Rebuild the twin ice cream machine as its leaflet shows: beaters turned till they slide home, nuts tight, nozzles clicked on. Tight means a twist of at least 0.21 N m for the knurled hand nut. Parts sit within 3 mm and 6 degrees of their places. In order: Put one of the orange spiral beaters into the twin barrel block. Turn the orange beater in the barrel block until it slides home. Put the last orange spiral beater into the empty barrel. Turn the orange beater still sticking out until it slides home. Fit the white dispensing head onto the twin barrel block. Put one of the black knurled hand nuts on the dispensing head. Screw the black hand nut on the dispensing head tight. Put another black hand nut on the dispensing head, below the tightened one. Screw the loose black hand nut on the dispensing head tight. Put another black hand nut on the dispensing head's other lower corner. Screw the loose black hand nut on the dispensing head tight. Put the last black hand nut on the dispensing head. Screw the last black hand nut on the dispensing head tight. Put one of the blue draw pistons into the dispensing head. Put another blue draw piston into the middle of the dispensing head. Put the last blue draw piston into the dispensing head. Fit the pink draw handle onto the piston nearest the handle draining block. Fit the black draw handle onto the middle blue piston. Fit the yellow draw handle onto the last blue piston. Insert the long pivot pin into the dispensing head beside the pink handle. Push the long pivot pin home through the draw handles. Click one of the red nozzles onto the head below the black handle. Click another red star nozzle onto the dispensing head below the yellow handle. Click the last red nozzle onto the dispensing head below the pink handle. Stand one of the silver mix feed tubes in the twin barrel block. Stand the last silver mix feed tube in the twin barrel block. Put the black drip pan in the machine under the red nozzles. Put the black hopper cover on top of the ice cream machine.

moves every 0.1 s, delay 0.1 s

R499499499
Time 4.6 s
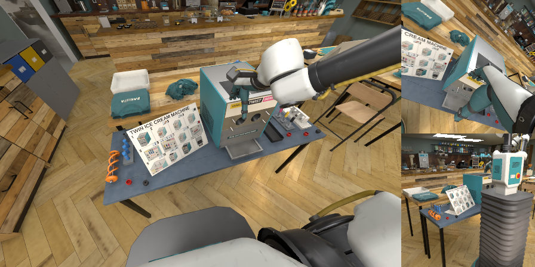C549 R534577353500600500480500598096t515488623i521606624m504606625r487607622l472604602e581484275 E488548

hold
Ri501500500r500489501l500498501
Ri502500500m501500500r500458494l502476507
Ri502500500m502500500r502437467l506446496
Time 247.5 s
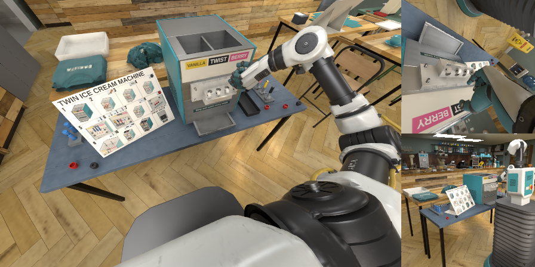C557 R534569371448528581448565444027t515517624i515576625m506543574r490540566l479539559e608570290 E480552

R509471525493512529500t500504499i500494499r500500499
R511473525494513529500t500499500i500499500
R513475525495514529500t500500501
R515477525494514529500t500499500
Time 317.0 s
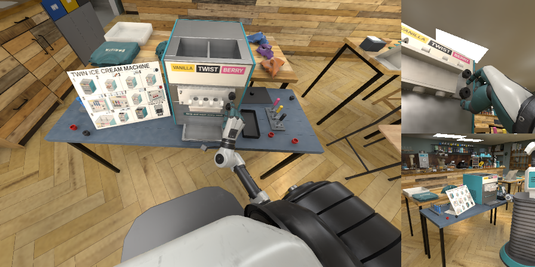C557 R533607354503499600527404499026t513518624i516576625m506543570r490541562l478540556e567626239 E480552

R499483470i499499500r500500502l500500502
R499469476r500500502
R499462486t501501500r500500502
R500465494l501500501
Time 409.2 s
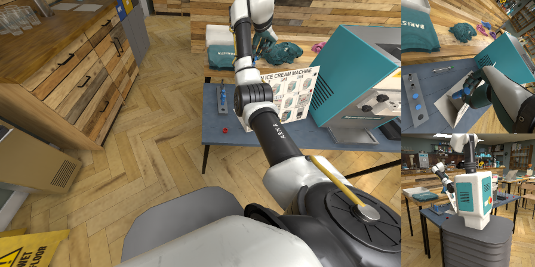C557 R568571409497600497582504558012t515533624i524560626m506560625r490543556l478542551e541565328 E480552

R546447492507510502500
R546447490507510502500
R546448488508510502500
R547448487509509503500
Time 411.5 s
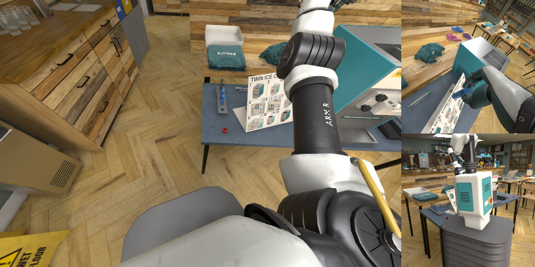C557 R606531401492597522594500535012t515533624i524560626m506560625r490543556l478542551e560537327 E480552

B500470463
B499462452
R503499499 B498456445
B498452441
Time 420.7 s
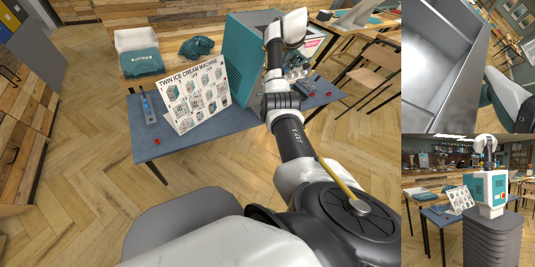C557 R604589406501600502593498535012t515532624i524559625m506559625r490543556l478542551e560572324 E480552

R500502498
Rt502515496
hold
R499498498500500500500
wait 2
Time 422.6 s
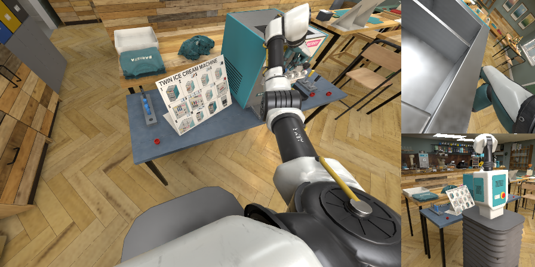C557 R604584406501600502594498535033t515523625i524571625m506571625r490541561l478540556e560569325 E480552

R499454498l501499504
R499446498l500500502
R499439498r500501501l500500501
R498439498r500501501
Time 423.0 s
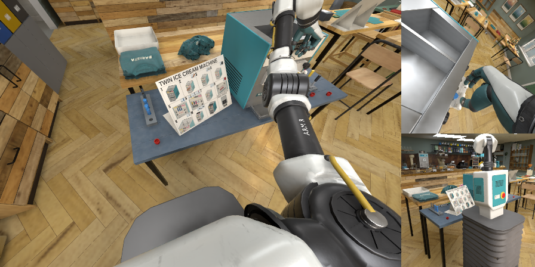C557 R604564406501600502594498535033t515523625i524571625m506571625r490539565l478539559e557554328 E480552

R499448497r500501501
R499461497
R499479498r500500501
R499491498
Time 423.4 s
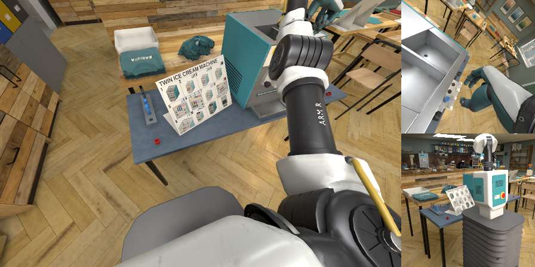C557 R604549406501600502593498536033t515523625i524571625m506571625r490540566l479539559e554536328 E480552

hold
hold
hold
hold
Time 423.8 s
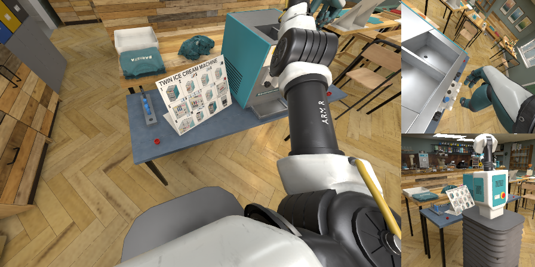C557 R604548406501600502593498535033t515523625i524571625m506571625r490540566l479539559e554535328 E480552

R499499497
R499500497
hold
hold
hold
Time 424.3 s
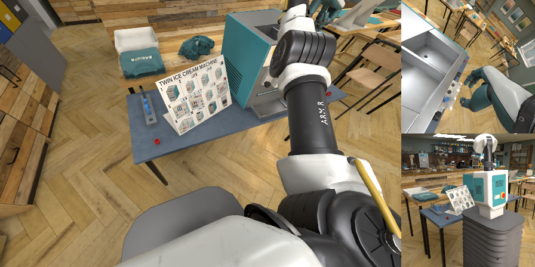C557 R604549406501600502593498535033t515523625i524571625m506571625r490540566l479539559e554536328 E480552

B500501501
B501505509
B502513523
B503523539
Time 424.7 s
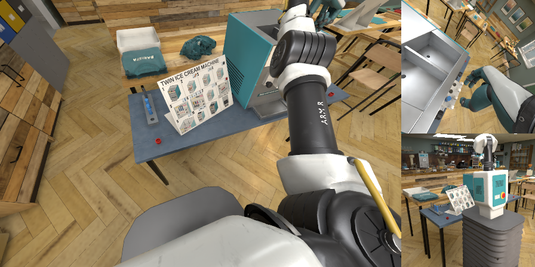C557 R604549406501600502594499535033t515523625i524571625m506571625r490540566l479539559e552536328 E480552

B504532553
B505537563
B505540568
B505540570
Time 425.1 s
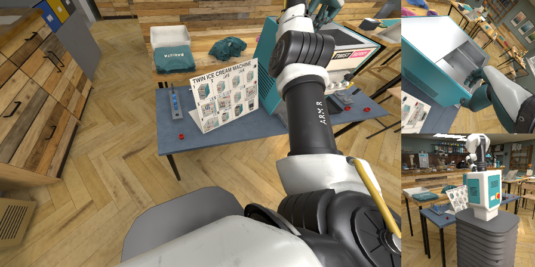C557 R603549406501600502593498536033t515523625i524571625m506571625r490540566l479539559e554536328 E480552

B505538565
B504533557
B503525544
B502516529
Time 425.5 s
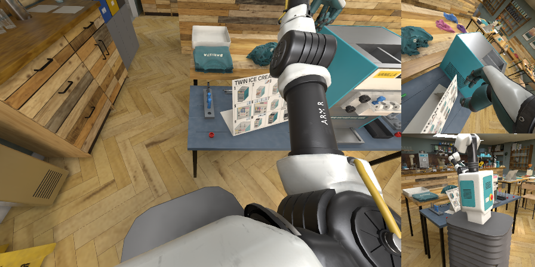C557 R605548406502600502593498535033t515523625i524571625m506571625r490540566l479539559e556536328 E480552

B501507512
hold
hold
hold
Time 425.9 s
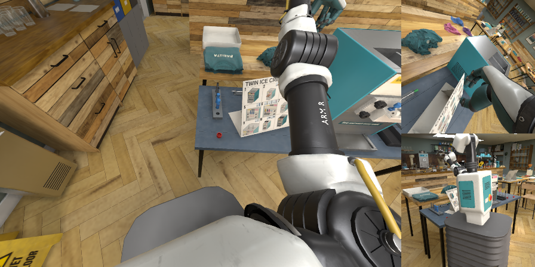C557 R605549406501600502594498535033t515523625i524571625m506571625r490540566l479539559e555536328 E480552

hold
hold
hold
hold
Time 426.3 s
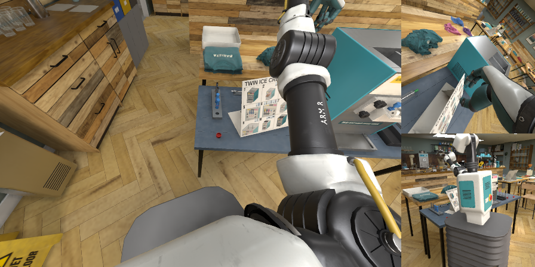C557 R604549406501600502593498535033t515523625i524571625m506571625r490540566l479539559e555536328 E480552

hold
R490507497500499500500
R478517497500497500500
R464530497500495500500
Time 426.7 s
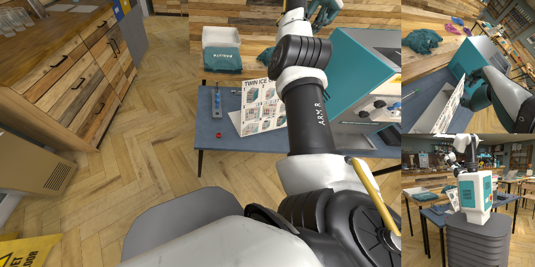C557 R600552406501600502593498537033t515523625i524571625m506571625r490540566l479539559e553543329 E480552

R457538497500494500500
R453543496499493500500
R453543496499493500500
R452543496499493501500
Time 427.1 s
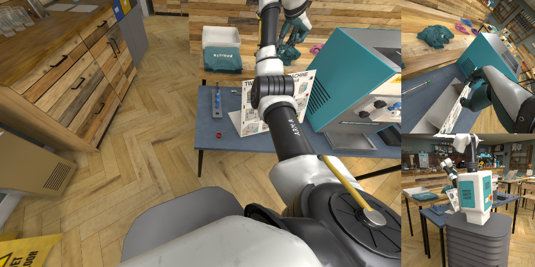C557 R583569405502600502589498545033t515523625i524571625m506571625r490540566l479539559e548567327 E480552

R452543496499493501500
R452543496499493501500
R452543497500493500500
R452543497500493500500
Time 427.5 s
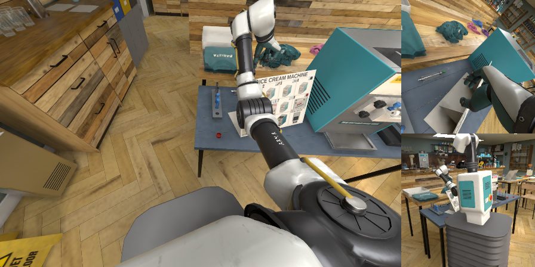C557 R564587404501600501584499554033t515523625i524571625m506571625r490540566l479539559e541582323 E480552

R452544497499493501500
R452543497499493501500
R452543497500493500500
R452543497500493500500
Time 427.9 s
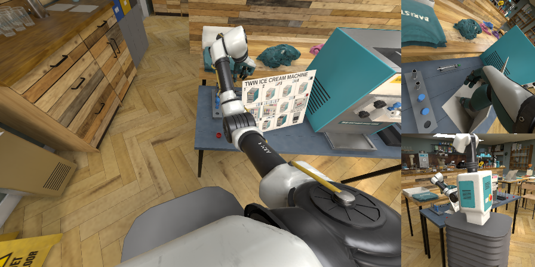C557 R545605403500600501579499561033t515523625i524571625m506571625r490540566l479539559e531593316 E480552

R454542497500493501500
R462534497500494501500
R472525497500496500500
R485512498
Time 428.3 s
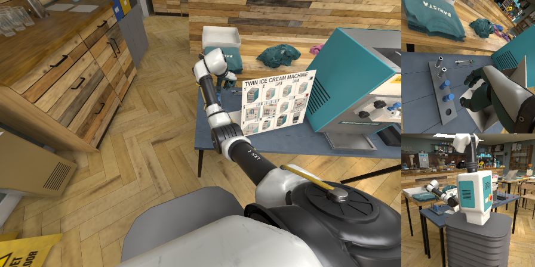C557 R530619403500600500574500568033t515523625i524571625m506571625r490540566l479539559e523599310 E480552

R494504498500499500500
hold
hold
R500497499
hold
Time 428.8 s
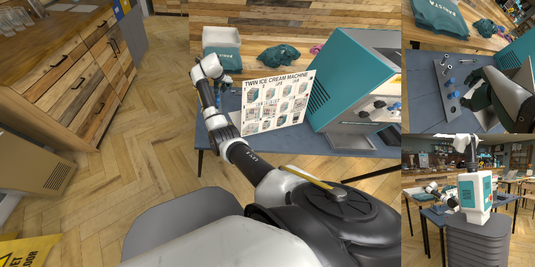C557 R529621402500600500573500568033t515523625i524571625m506571625r490540566l479539559e522599310 E480552

hold
hold
hold
hold
R500498500
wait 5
R499498499
hold
hold
hold
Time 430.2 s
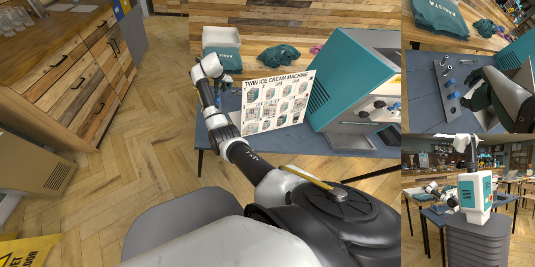C557 R529621403500600500573500568033t515523625i524571625m506571625r490540566l479539559e522599310 E480552

R500503499
R500510499
R500518500
R500522500
R500521500
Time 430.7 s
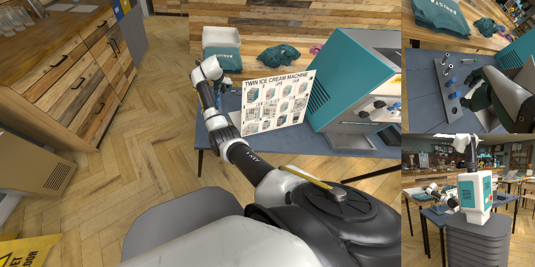C557 R529626403500600500573500568033t515523625i524571625m506571625r490540566l479539559e522600309 E480552

R500518499
R500514499
R500512499
R500509499
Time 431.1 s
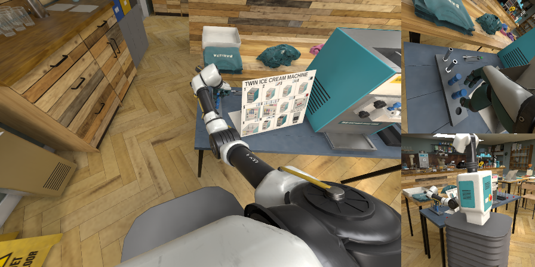C557 R529634403500600500573500568033t515523625i524571625m506571625r490540566l479539559e523602308 E480552

R500507499
hold
hold
hold
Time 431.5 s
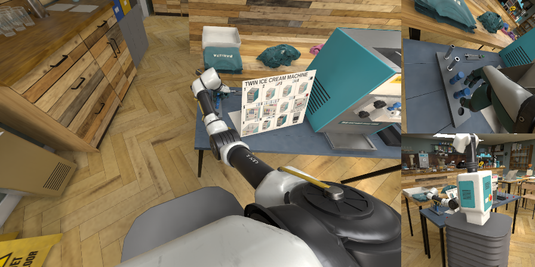C557 R529637404500600500573500568033t515523625i524571625m506571625r490540566l479539559e523602308 E480552

Rt500506500i500495500m501495500
hold
Rt500505500i500495500m500495500
Rt500505500i500495500m500495500
Rt500504500i500495500m500495500
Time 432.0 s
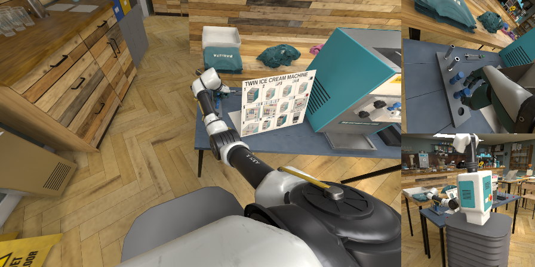C557 R529637404500600500573500568022t515529625i524565625m506565625r490540566l479539559e523602308 E480552

Rt500504500i500495500m500495500
Ri500495500m500498500
Rt500500499i500495500m500501500
Rt500503499i499499499m500499499
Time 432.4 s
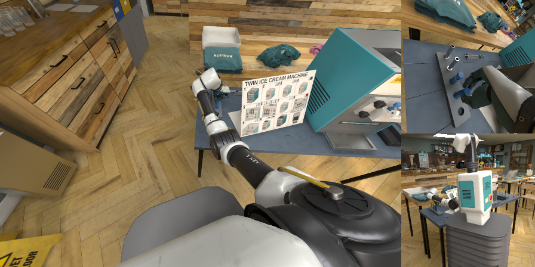C557 R529637404500600500573500568015t515531625i524560626m506562626r490540566l479539559e523602308 E480552

Rt500509498i499498499m500496499r500500499l500500499
Rt501514497i499496498m500494498r500500497l501500497
Rt501510498
Rt501510497i499494498m499494498r500500497l501501497
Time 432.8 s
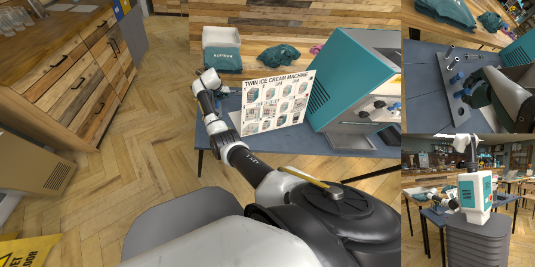C557 R529637404500600500573500568013t515533625i524560625m507562626r490540564l479539558e523602308 E480552

Rt501511497r500500497l501500498
Rr500500497l500500498
Rr500500497l500500498
Rr500500497l500500498
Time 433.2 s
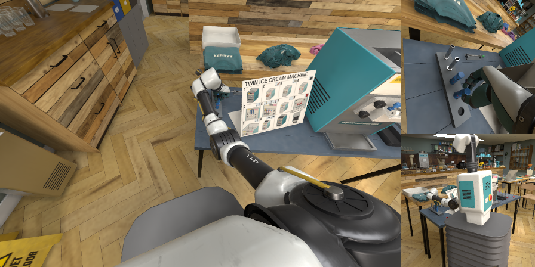C557 R529637404500600500573500568013t515532625i524559625m506561625r490540561l479539555e523602308 E480552

Rt501512496m500494497l500501498
R499495499i499494498r500501498l500501498
R499491499
R500483499t501513496m500493497l500501499
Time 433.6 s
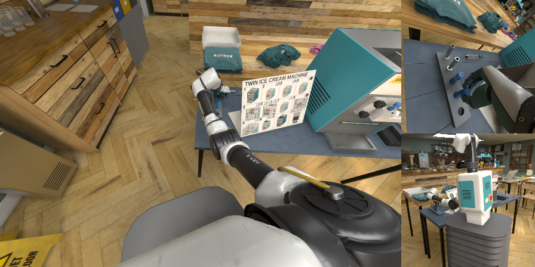C557 R529636404500600500573500568013t515533624i524559625m506561625r490540558l479541552e523602308 E480552

R501475498500501500500r499501499l500501499
R507464499501503501500i498493498
R517453499502506502500
R527445499503509502500t501514496r500502499
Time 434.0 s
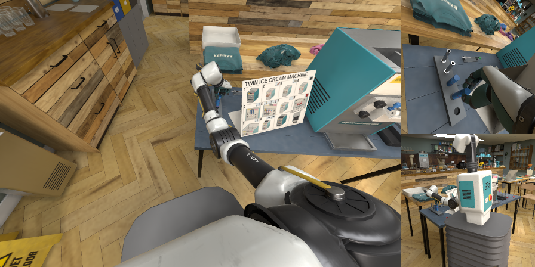C557 R531626404499600501575500566013t515533624i524559625m506561625r490541557l478542551e524599310 E480552

R531442499503510502500
R533441499503511502500
R533440499503511503500
R533440499503511503500
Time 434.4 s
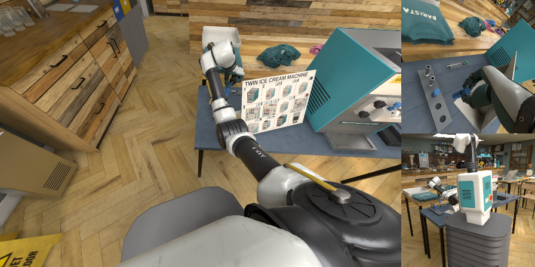C557 R543604404496600506584500555013t515533624i523559625m506561625r490543556l478542551e531591317 E480552

R533440499503511502500
R533440499503511502500
R533440498503511503500
R533440498503511503500
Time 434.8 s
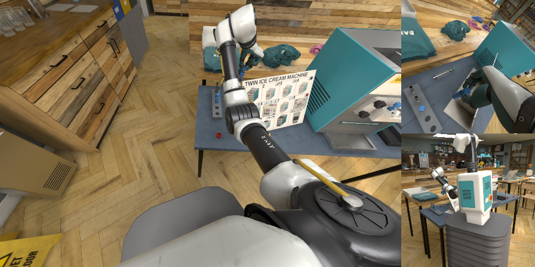C557 R556581404494599511591501542013t515533624i523559625m506561625r490543556l478542551e537578324 E480552

R534440498503511502500
R533441499503511502500
R532441498504511502500
R533440498504511502500
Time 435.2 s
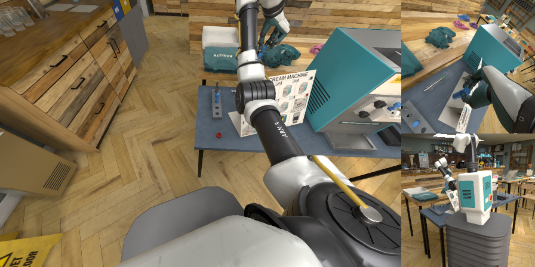C557 R570558404492598516596504528013t515533624i523559625m506561625r490543556l478542551e541558329 E480552

R533440498504511502500
R529446498503510502500
R522457498503508502500
R514472498502505501500
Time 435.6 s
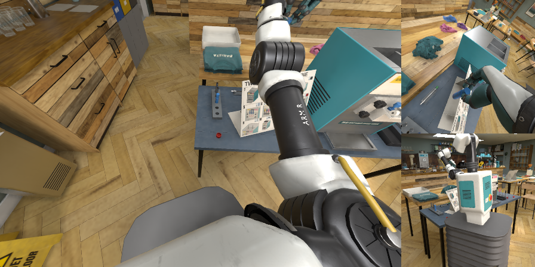C557 R582536405491597521599506514013t515533624i523559625m506561625r490543556l478542551e544533329 E480552

hold
hold
hold
R499498498
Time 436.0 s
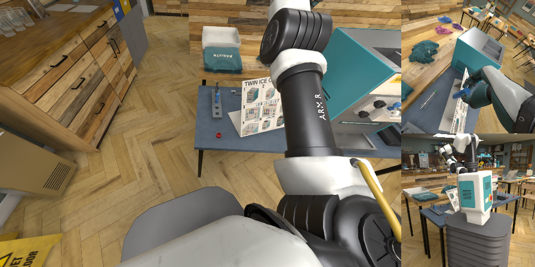C557 R585531405491597522599507511013t515533624i523559625m506561625r490543556l478542551e545528328 E480552

hold
hold
R499498497
R499498497
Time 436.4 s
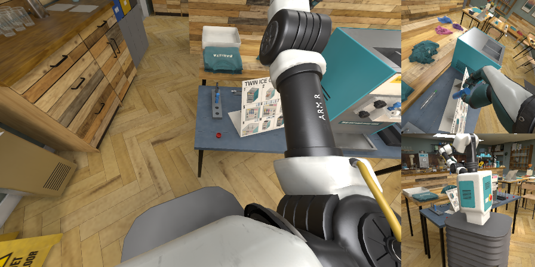C557 R585531405491597523599507511013t515533624i523559625m506561625r490543556l478542551e545528328 E480552

hold
hold
B499499499
B498494495
Rt500514496m500492497 B495487488
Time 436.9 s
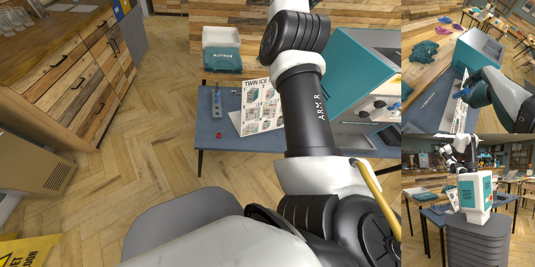C557 R585531405491597522599506511013t515533624i523559625m506561625r490543556l478542551e546529327 E480552

B492480481
B490475476
B488469471
B485464467
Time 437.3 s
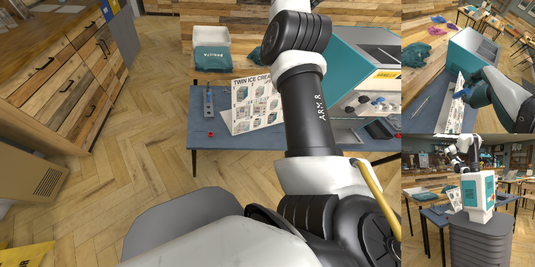C557 R586531404491597523599507511013t515532625i523559625m507561625r490543556l478542551e549529327 E480552

B484461463
B483459461
B481457458
B481456458
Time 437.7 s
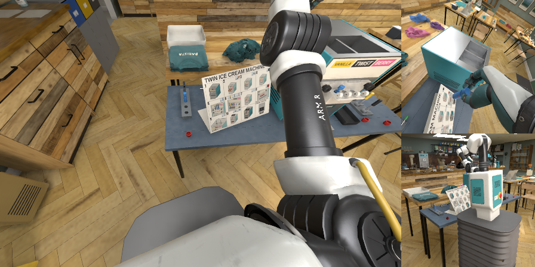C557 R585531404491597522599507511013t515532625i523559625m507561625r490543556l478542551e550529326 E480552

B482457459
B483459461
B483461463
B485464466
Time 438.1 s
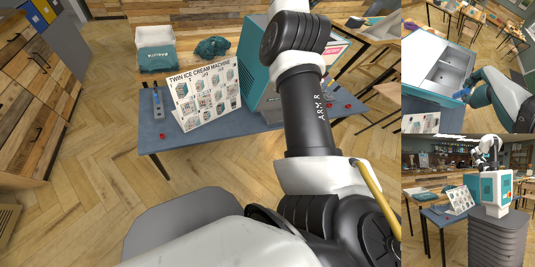C557 R585531404491597522599507511013t515532625i523559625m507561625r490543556l478542551e548529327 E480552

B487469471
B490474475
B492481481
B495487488
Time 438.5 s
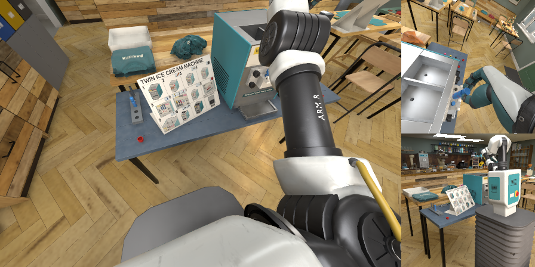C557 R584531405491597523599507511013t515532625i523559625m507561625r490543556l478542551e545529327 E480552

B498494494
hold
hold
hold
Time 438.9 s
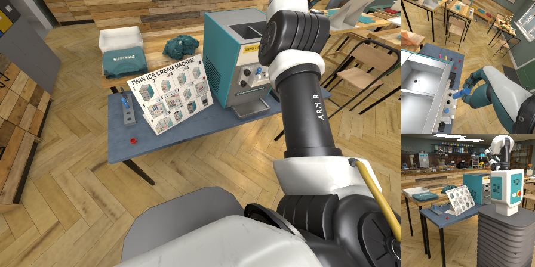C557 R584531405491597522599507511013t515532625i523559625m507561625r490543556l478542551e544529328 E480552

hold
R501510498
R499523499
R498540501
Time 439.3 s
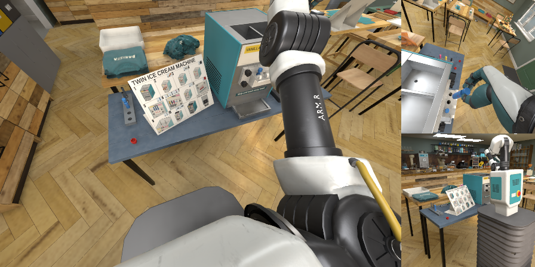C557 R585534405491597523599507511013t515532625i523559625m507561625r490543556l478542551e545535329 E480552

R499550501
R499556501
R500555500
R500545500
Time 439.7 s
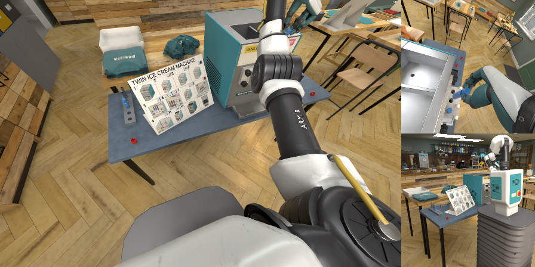C557 R585554406491597523599506511013t515532625i523559625m507561625r490543556l478542551e548557329 E480552

R499532500500499500500
R499516499
hold
hold
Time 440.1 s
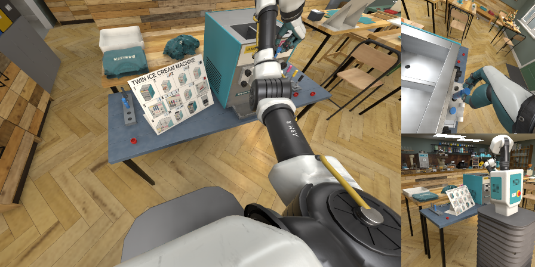C557 R585566406491597522599506512013t515532625i523559625m507561625r490543556l478542551e550564328 E480552

hold
hold
Rt502514496i499494498
hold
hold
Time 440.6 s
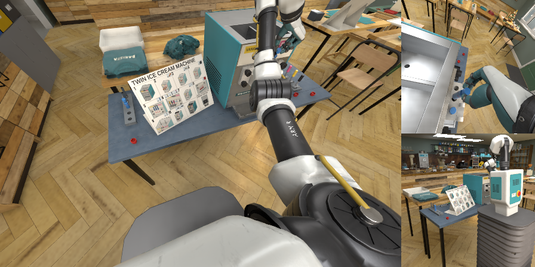C557 R585566406491597522599506512013t515532625i523559625m507561625r490543556l478542551e550564328 E480552

hold
hold
R499498499
hold
hold
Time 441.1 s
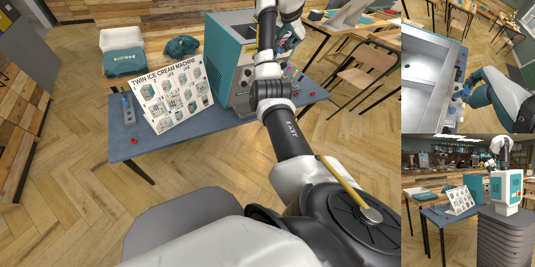C557 R585566406491597522599506512013t515532625i524559625m507561625r490543556l478542551e550564328 E480552

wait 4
R500502498
R499506497501501500500
R499511496502501499500
R499514496
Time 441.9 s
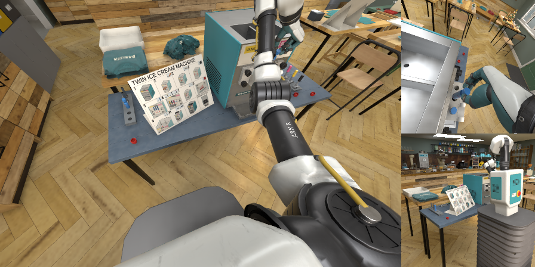C557 R585569406492597524599506511013t515532625i524559625m507561625r490543556l478542551e550567327 E480552

R499513496502500499500
R499508497
R499503497
R499500498
